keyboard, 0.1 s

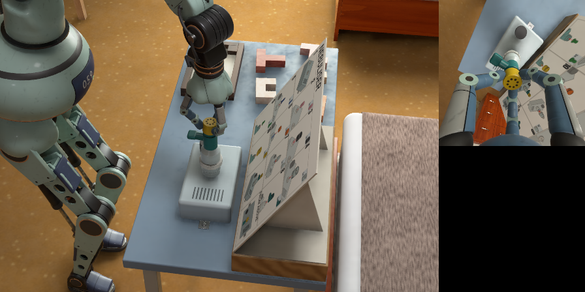R -30 1027 1129, -1 100 1, 100 1 -4, 25, tips 0 -21 143, 19 11 144, -16 11 144. Base. Camera 1237, -1 69 72, 100 1 0

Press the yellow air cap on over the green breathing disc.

> f2 e4 x15
